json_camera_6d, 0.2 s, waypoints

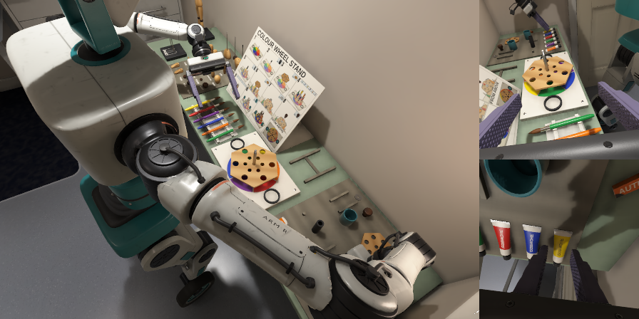R 233 366 670, -49 68 54, 46 73 -50, 38. L -73 -211 910, 33 94 -8, -92 31 -24, 128. Base. Camera 787, 2 -58 -82
{"right": {"position": [0.233, 0.366, 0.670], "rotation": [0.738, -0.006, 0.674, 0.464, 0.730, -0.502], "gripper": 0.038}, "left": {"position": [-0.073, -0.211, 0.910], "rotation": [0.197, -0.154, -0.968, -0.922, 0.307, -0.237], "gripper": 0.128}, "base": [0.000, 0.000, 0.000]}

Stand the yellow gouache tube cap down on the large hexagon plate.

{"right": {"position": [0.232, 0.372, 0.679], "rotation": [0.742, -0.001, 0.671, 0.456, 0.733, -0.504], "gripper": 0.012}, "left": {"position": [-0.073, -0.211, 0.910], "rotation": [0.197, -0.154, -0.968, -0.922, 0.307, -0.237], "gripper": 0.128}, "base": [0.000, 0.000, 0.000]}
